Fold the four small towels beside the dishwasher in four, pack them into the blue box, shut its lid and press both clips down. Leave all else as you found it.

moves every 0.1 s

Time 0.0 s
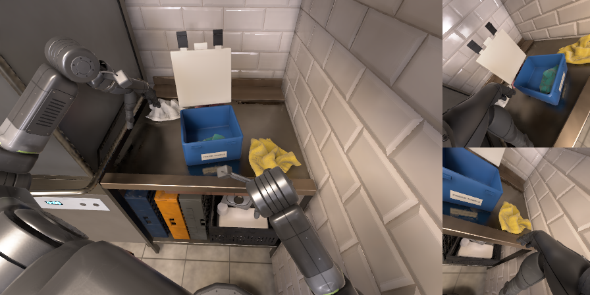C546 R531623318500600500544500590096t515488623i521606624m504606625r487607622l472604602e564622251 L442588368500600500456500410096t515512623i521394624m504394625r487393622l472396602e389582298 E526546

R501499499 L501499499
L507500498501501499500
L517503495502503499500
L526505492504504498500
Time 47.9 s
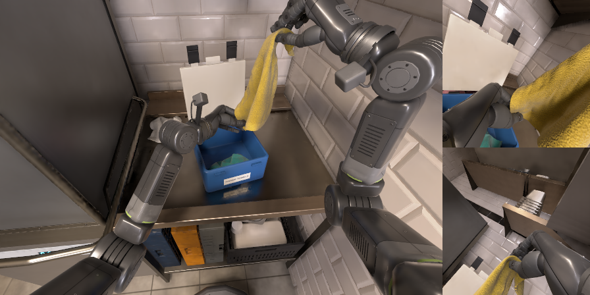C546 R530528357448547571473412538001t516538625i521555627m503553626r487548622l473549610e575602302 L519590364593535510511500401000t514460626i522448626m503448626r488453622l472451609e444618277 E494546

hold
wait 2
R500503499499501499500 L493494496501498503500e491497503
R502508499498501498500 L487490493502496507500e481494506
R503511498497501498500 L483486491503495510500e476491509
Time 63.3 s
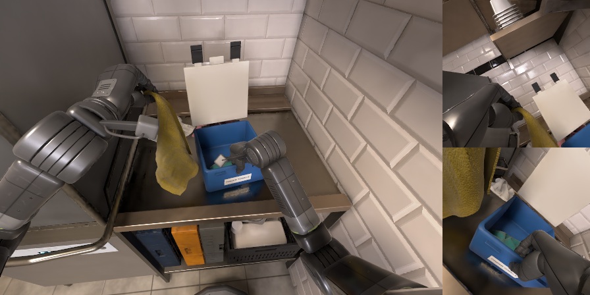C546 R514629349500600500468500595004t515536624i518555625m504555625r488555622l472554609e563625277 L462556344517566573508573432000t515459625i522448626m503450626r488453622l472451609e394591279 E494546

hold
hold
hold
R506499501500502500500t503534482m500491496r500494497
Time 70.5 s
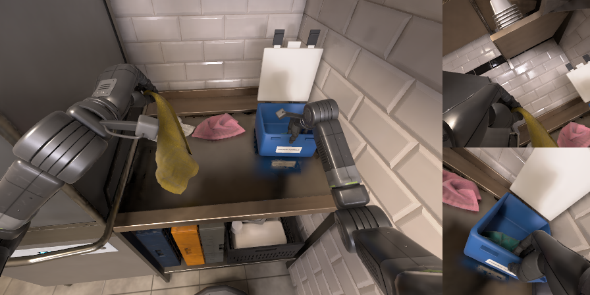C546 R569628386500600499512501599005t517534625i521553625m504555626r487556621l473556610e581611292 L461556344517566573508573432000t515459625i522448626m503450626r488453622l472451609e394591279 E494546

hold
hold
hold
hold
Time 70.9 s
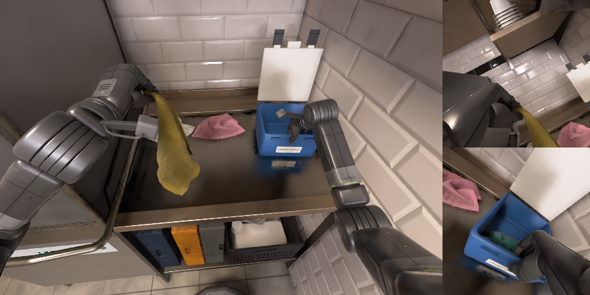C546 R569628386500600499512501599005t517534625i521553625m504554626r487556621l473556610e581610292 L461556344517566573508573432000t515459625i522448626m503450626r488453622l472451609e394591279 E494546

hold
Rt506538481
hold
hold
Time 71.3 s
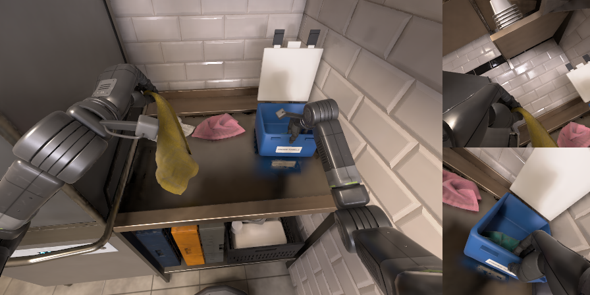C546 R569628386500600499512501599005t517534625i521553625m504554626r487556621l473556610e581610292 L461556344517566573508573432000t515459625i522448626m503450626r488453622l472451609e394591279 E494546

Rr501496499
Rt505538481
hold
hold
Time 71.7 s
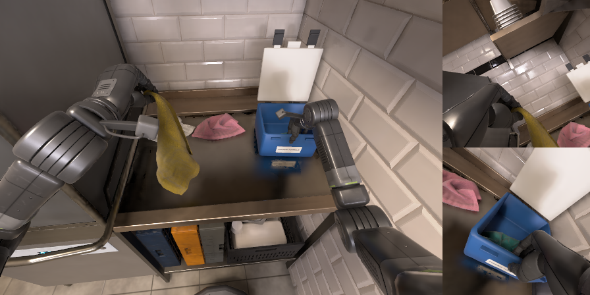C546 R569628386500600499512501599005t516534625i521553625m504555626r488556621l473556610e581610292 L461556344517566573508573432000t515459625i522448626m503450626r488453622l472451609e394591279 E494546

hold
Rl499493498
hold
hold
R501498500501500500500
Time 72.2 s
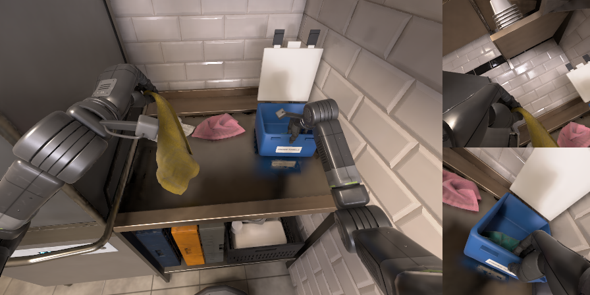C546 R569628386500600500512501599005t516534625i521553625m504555626r488556621l473556610e581610292 L461556344517566573508573432000t515459625i522448626m503450626r488453622l472451609e394591279 E494546

R501498500501498500500r500496498
R500499500500496500500t505538480
R500499499500495500500i499493497m501494497
R500499499501494500500t504537481
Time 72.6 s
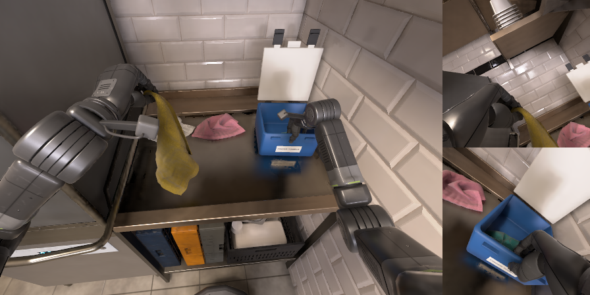C546 R569628387500600500504500600004t517535624i521555625m504555626r487555621l473554610e583610292 L461556344517566573508573432000t515459625i522448626m503450626r488453622l472451609e394591279 E494546

R500499499501494500500i499490496
R500499499500494500500m500493497
R500499499500495500500t502535482i500488495
R500499499500496500500i500487495
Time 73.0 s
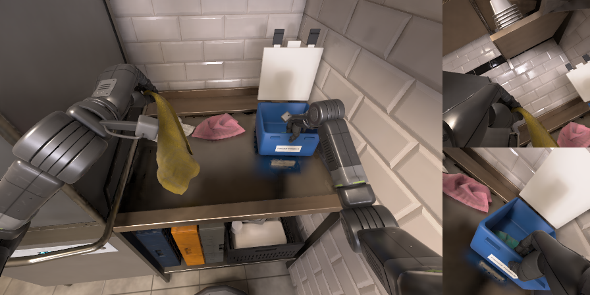C546 R569628387500600500493500600004t518537624i521556626m504555626r487554620l472551609e584609292 L461556344517566573508573432000t515459625i522448626m503450626r488453622l472451609e394591279 E494546

R500499499500498500500
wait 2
Rt500533482m501492496r500499500l501498499
hold
R499500498
hold
Rt499533483i498485494l501497498
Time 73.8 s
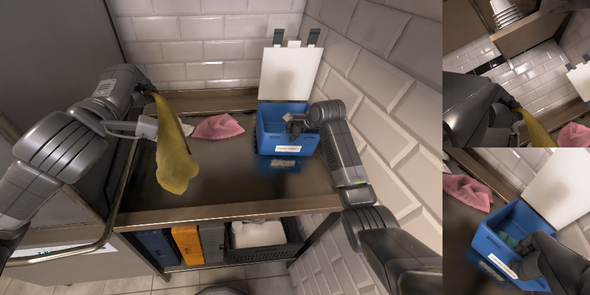C546 R569628386500600500491499600004t519538624i522557626m504555626r487554620l473551609e584609291 L461556344517566573508573432000t515459625i522448626m503450626r488453622l472451609e394591279 E494546

hold
hold
Rt498527488i499488495m500493497l501497499
Rt499511496i500495498m500497499l501499500
Rt500499500i501500500m500501500r500501500l500501500
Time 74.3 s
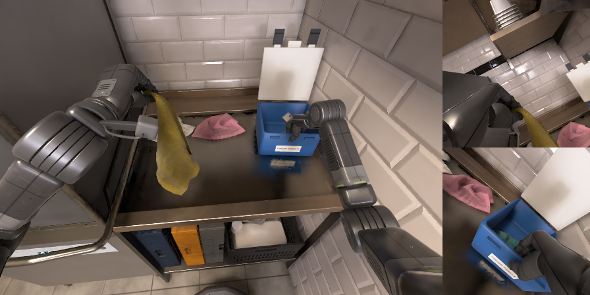C546 R568628386500600500491500600004t518537624i521557626m504555626r487554620l473551608e584609291 L461556344517566573508573432000t515459625i522448626m503450626r488453622l472451609e394591279 E494546

Ri500501500r500502500
Rt500499500i500502500m500502500r500503500l500502500
Rt500498500i500502500m500502500r500503500l500502500
Rt499495500i500505500m500506500r500505500l499505500
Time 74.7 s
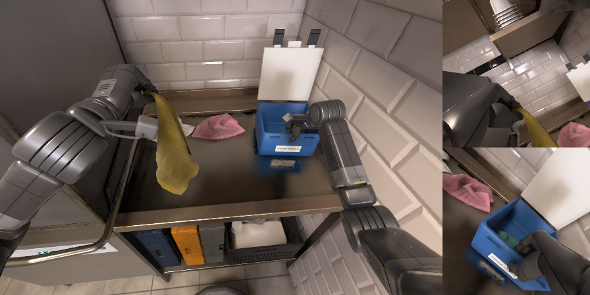C546 R568629386500600500492500600009t519535624i521560626m504558626r487557620l473553608e584610291 L461556344517566573508573432000t515459625i522448626m503450626r488453622l472451609e394591279 E494546

Rt498490500i500510499m500511499r500510501l498514500
Rt497488500i500512499m500513499r500510501l499515501
Ri500508500r500511501l499513501
Rm500505500l500510500
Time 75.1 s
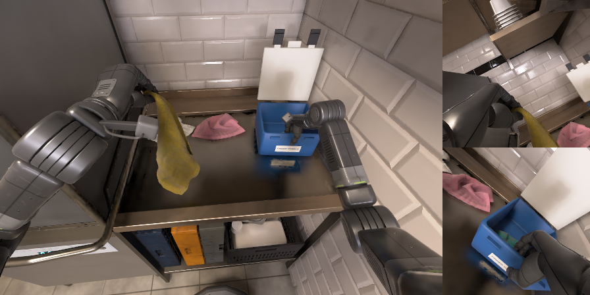C546 R568629386500600500492500600032t516524624i521571625m504571625r487568621l472568609e584610291 L461556344517566573508573432000t515459625i522448626m503450626r488453622l472451609e394591279 E494546

Rl501506500
Rr500502500
hold
hold
hold
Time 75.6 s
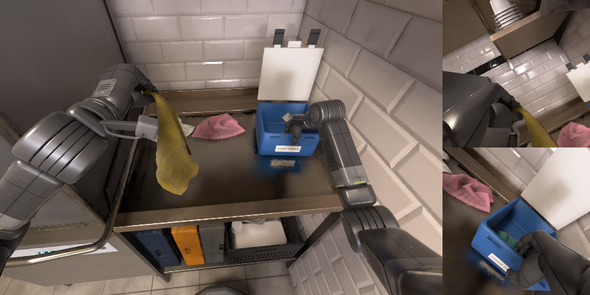C546 R568629386500600500492500600035t516522624i521572626m504572625r487572622l473574609e584610291 L461556344517566573508573432000t515459625i522448626m503450626r488453622l472451609e394591279 E494546

R499488497501499502500t499498500i500503500m500502500r500502500l500502500
R498476495501499503500
R496467493502499505500i500502500r500502500l500502500
R493463490503499507500
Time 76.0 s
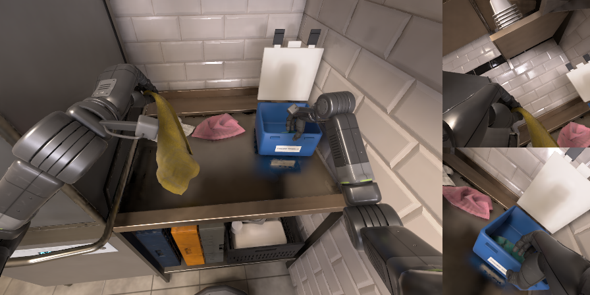C546 R567618384494600503490497599039t515520624i521574626m504574625r487574622l473576609e585608292 L461556344517566573508573432000t515459625i522448626m503450626r488453622l472451609e394591279 E494546

R487467488502500509500
R481473486501500511500
R474481483500500514500
R469488481499500515500
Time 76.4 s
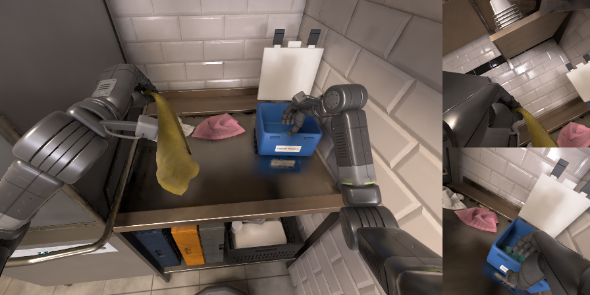C546 R557608378476597504492494599039t515520624i521574626m504574625r487575622l473577609e583609292 L461556344517566573508573432000t515459625i522448626m503450626r488453622l472451609e394591279 E494546

R466490481499500515500
R466490481499500515500
R466490480499500515500
R467490481499500515500
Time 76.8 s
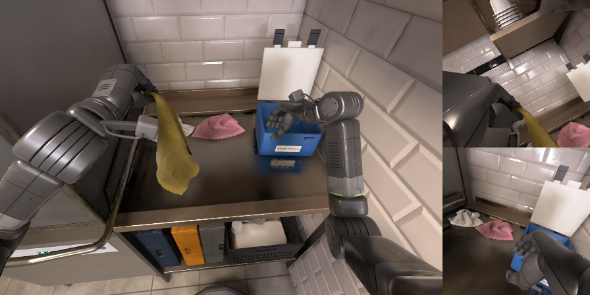C546 R541603370455589503493493600039t515520624i521574626m504574625r487575622l473577609e576615289 L461556344517566573508573432000t515459625i522448626m503450626r488453622l472451609e394591279 E494546

R467492482499500516500
R467493483499500515500e484512489
R467495485498499515500e496509490
R466497486497498515500e502507490
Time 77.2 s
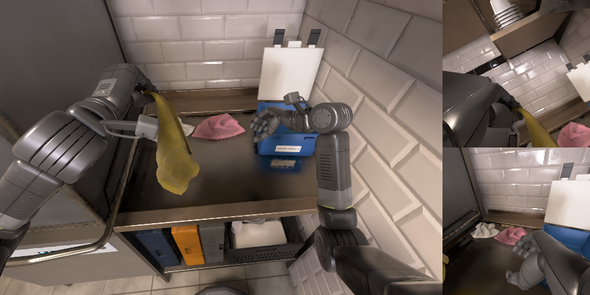C546 R526601363435576500494494600039t515520624i521574626m504574625r487575622l473577609e570620284 L462556344517566573508573432000t515459625i522448626m503450626r488453622l472451609e394591279 E494546

R467498487497498515500e499507490
R468498487497498515500e497507489
R467498488497498515500e496507489
R467499488497498515500e498506489
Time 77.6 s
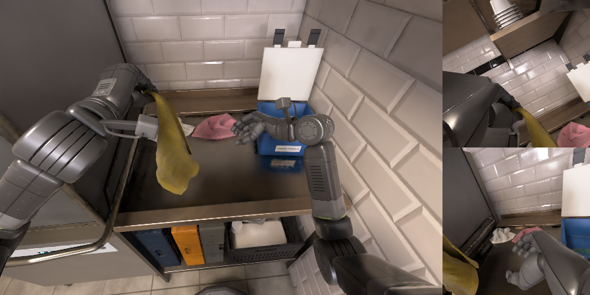C546 R511599358420560495492498600039t515520624i521574626m504574625r487575622l473577609e569623280 L461556344517566573508573432000t515459625i522448626m503450626r488453622l472451609e394591279 E494546

R466499488497498515500e502505489
R468499488497498514500e505504490
R477499490498499511500e505503493
R485500493499499507500e501503495
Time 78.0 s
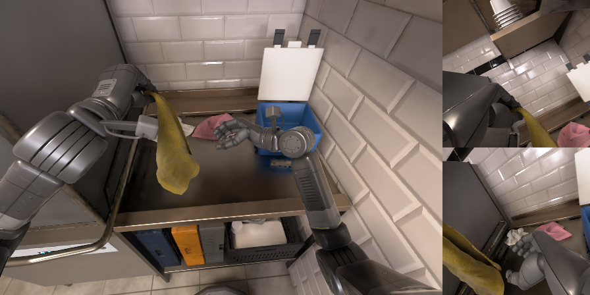C546 R498599353411544491490500599039t515520624i521574626m504574625r487575622l473577609e571625276 L462556344517566573508573432000t515459625i522448626m503450626r488453622l472451609e394591279 E494546

R493499497499499504500e498502498
R498499499
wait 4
R501499499
hold
hold
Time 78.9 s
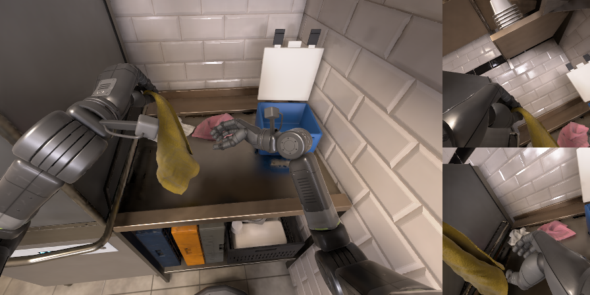C546 R497599353410542490489500599039t515520624i521574626m504574625r487575622l473577609e570625275 L462556344517566573508573432000t515459625i522448626m503450626r488453622l472451609e394591279 E494546

R496501499t500501500i500499500r500496500l500496500
R491504499t501510499i500494499m500498500
R486506499t500502500i500497500r500498500l500499500e499500500
R482507499t500507499i500496499r500499500l500499500e503498502
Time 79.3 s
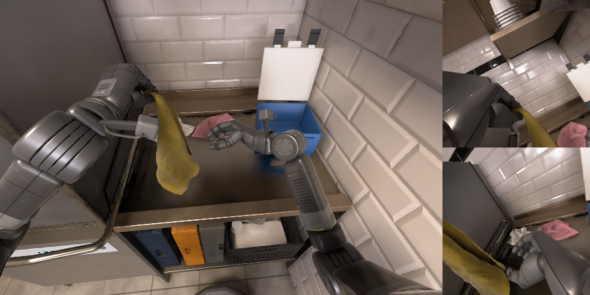C546 R493601353410542490489501599031t515525624i521570625m504573625r487571622l473573609e569625275 L462556344517566573508573432000t515459625i522448626m503450626r488453622l472451609e394591279 E494546

R481507499t501517496i499490498m500494499e499499502
R482508499t500501500i500499500m500499500e498499502
R482508499t500494502i500502501m500499501e500499503
R482507499m500501501e497499503
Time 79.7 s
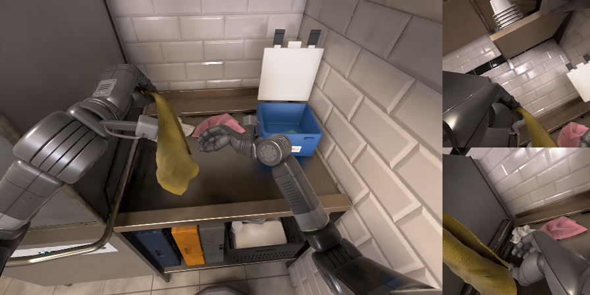C546 R485605353410542490489500599025t515529623i521568625m504570625r487571622l473573609e569625277 L462556344517566573508573432000t515459625i522448626m503450626r488453622l472451609e394591279 E494546

R481508498t500494501e497499503
R482507498t500498500i500501500e499498505
R487506499e499499503
R492503499e497500501
